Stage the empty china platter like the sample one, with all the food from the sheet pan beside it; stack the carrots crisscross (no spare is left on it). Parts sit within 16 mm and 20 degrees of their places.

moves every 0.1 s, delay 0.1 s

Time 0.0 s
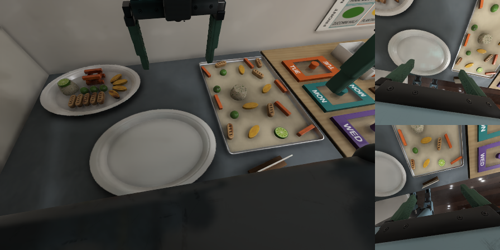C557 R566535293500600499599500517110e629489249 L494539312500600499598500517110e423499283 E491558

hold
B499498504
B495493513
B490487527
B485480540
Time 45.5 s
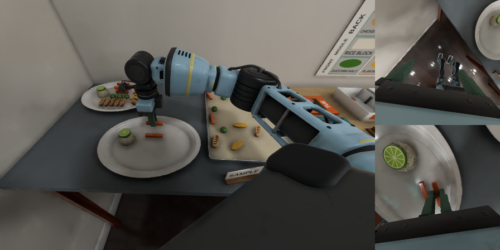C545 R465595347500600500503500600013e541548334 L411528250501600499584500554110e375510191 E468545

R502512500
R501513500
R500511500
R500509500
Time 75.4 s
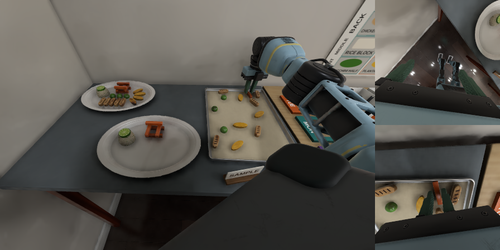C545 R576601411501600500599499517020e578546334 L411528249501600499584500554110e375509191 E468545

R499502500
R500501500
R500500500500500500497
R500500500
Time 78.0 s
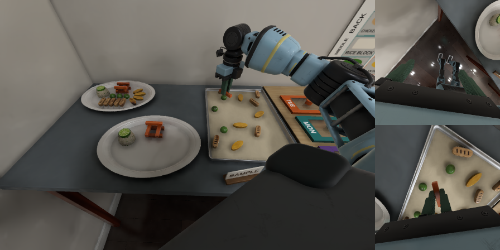C545 R536586384501600501577499564013e590543330 L411528249501600499584500554110e375509191 E468545

R454499470499484500500
R453500470500484500500
R453501470500484500500
R453501470500484500500e474499506
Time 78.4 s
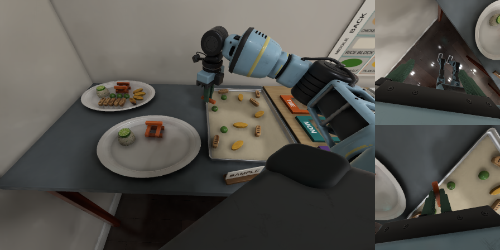C545 R516585371500600500559500580013e581544333 L411528249501600499584500554110e375509191 E468545

R454500470499485500500
R453499470499485501500
R453500470500484501500
R454500470500484500500
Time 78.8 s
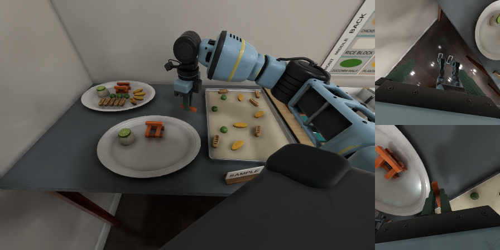C545 R495586357500600500539500592013e568545336 L411528250501600499584500554110e375509191 E468545

R454501470500484500500e462499500
R454502470500485500500e461498498
R459503473500486500500e463499497
R466506478500488500500
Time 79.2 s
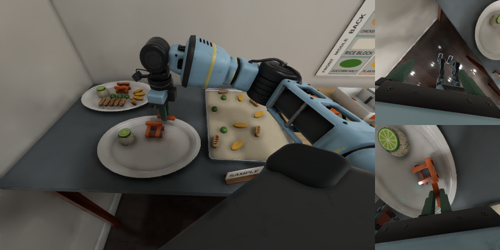C545 R475586344500600500515500599013e551545336 L411528250501600499584500554110e375510191 E468545

R479505486500492501500
R492503495500496501500
hold
hold
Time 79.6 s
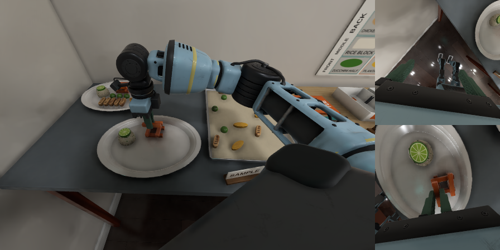C545 R465588337500600500502500600013e542545334 L411528249501600499584500554110e375509191 E468545

R500500500
R500500498 B501499500
R500500495 B503498500
R500500493 B506496500
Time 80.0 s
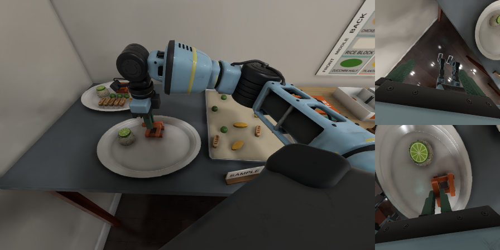C545 R465588337500600500502500600013e542545334 L411528249501600499584500554110e375509191 E468545

R499500491 B509494500
R499500490 B511493500
R499501490 B510493500
R499500490 B509494500
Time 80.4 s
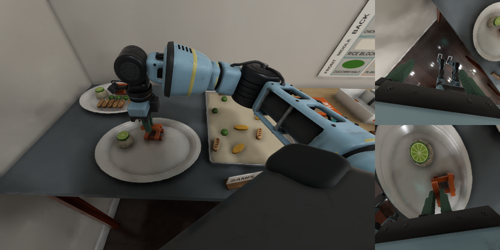C545 R465588333500600500503500600013e542546334 L411528249501600499584500554110e375509191 E468545

R500499492 B506496500
R500499496 B503498500
R500500498
hold
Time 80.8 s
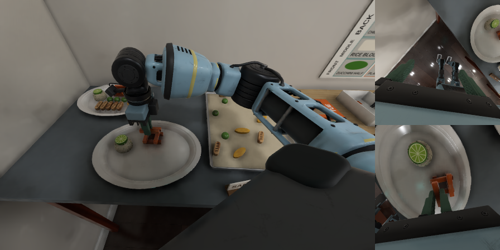C545 R465588330500600500503500600013e541546334 L411528249501600499584500554110e375509191 E468545

hold
hold
R500501500
R500507500
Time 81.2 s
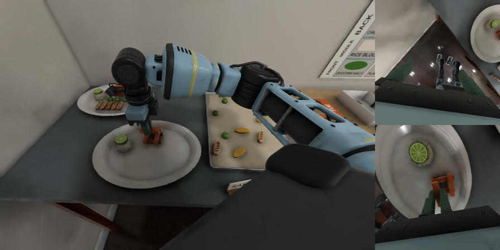C545 R465588330500600500503500600013e541546334 L411528249501600499584500554110e375509191 E468545

R500512500500501499500
R500514500
R500512499
R500509500
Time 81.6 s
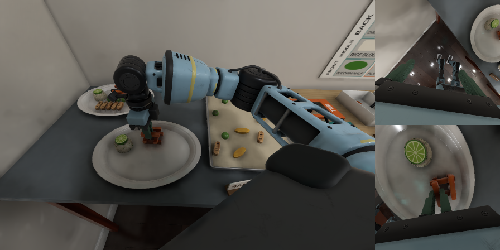C545 R465593329501600500503500600013e541549334 L411528249501600499584500554110e375509191 E468545

R500506500
R500504500
R500502500500500500510
hold
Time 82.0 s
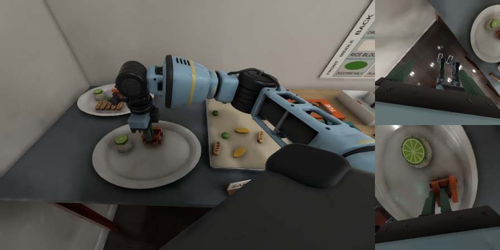C545 R465595330500600500503500600013e541550334 L411528249501600499584500554110e375509191 E468545

hold
hold
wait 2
R500491500
R502483501500501501504
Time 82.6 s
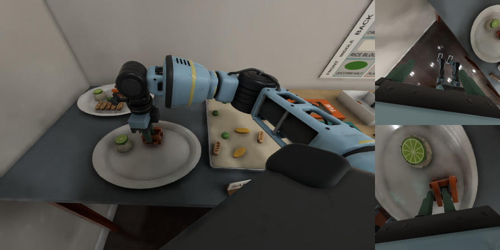C545 R465595330501600500503500600023e541550334 L411528249501600499584500554110e375509191 E468545

R513481507500505501500
R526484514500510500500
R537488522500515500500
R543494525500517500500e541496503
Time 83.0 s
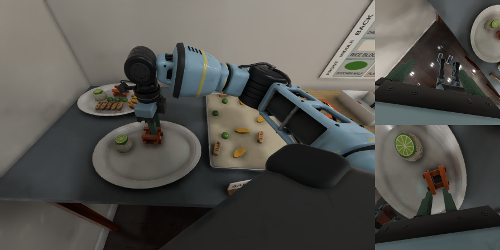C545 R473587334500600500514500599027e547547335 L411528249501600499584500554110e375509191 E468545

R545498526500518500500e543496501
R545499526500518500500e542498499
R545501526499518500500e539499497
R546500526500518500500
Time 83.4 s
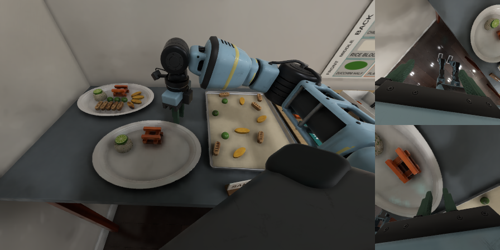C545 R492586345499600500540500592027e566546336 L411528249501600499584500554110e375509191 E468545

R546500526500518499500
R545500526500518499500
R545500527500518500500
R545500526500517500500
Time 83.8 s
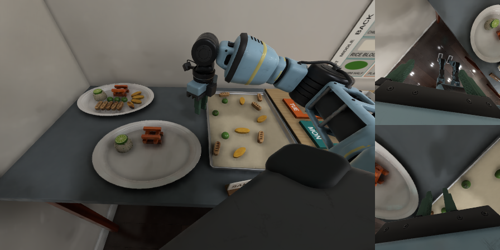C545 R512586357500600500564500577027e582546333 L411527249501600499584500554110e375509191 E468545

R546500526500518500500
R546500526500518500500e527495488
R546500526500518500500
R545500526500518499500
